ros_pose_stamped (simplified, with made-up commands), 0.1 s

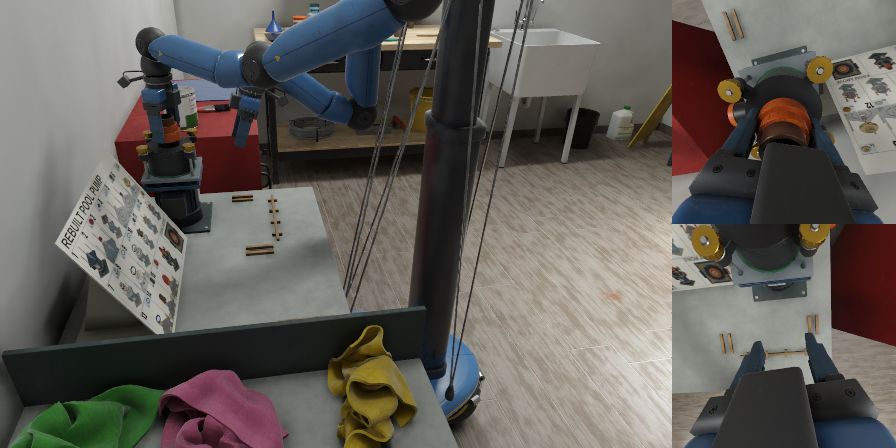R 414 -183 232, 32 3 -95, 10 -99 0, 58. L 597 -166 260, 0 0 -100, 39 92 0, 69. Base. Camera 364 1145 724, -14 -85 -50, -99 16 1
right_pose: {position: {x: 0.4145, y: -0.1832, z: 0.2322}, orientation: {x: -0.986, y: -0.052, z: -0.160, w: 0.006}}
right_gripper: {position: 0.0584}
left_pose: {position: {x: 0.5969, y: -0.1657, z: 0.2604}, orientation: {x: 0.199, y: 0.980, z: 0.000, w: 0.001}}
left_gripper: {position: 0.0688}
base: {forward: 0.0000, left: 0.0000, turn_left: 0.000}

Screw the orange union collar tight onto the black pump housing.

right_pose: {position: {x: 0.4143, y: -0.1821, z: 0.2326}, orientation: {x: -0.986, y: -0.052, z: -0.161, w: 0.006}}
left_pose: {position: {x: 0.5973, y: -0.1649, z: 0.2610}, orientation: {x: 0.195, y: 0.981, z: 0.005, w: 0.001}}
left_gripper: {position: 0.0838}
base: {forward: -0.0001, left: 0.0000, turn_left: 0.000}
